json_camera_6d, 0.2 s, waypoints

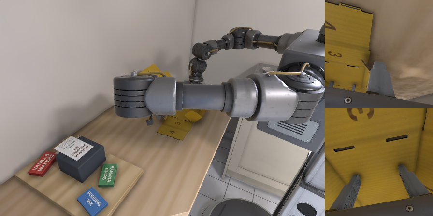R 156 -28 1129, -16 96 25, 92 23 -31, 70. L -19 40 980, 15 43 89, -92 -28 29, 0. Base. Camera 1517, 3 -83 -55
{"right": {"position": [0.156, -0.028, 1.129], "rotation": [0.352, -0.181, 0.918, 0.922, 0.235, -0.308], "gripper": 0.070}, "left": {"position": [-0.019, 0.040, 0.980], "rotation": [-0.371, 0.858, -0.356, -0.917, -0.276, 0.289], "gripper": 0.000}, "base": [0.000, 0.000, 0.000]}

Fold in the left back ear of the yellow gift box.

{"right": {"position": [0.155, -0.023, 1.132], "rotation": [0.352, -0.181, 0.918, 0.922, 0.236, -0.307], "gripper": 0.070}, "left": {"position": [0.006, 0.020, 0.978], "rotation": [-0.371, 0.858, -0.354, -0.916, -0.276, 0.291], "gripper": 0.000}, "base": [0.000, 0.000, 0.000]}
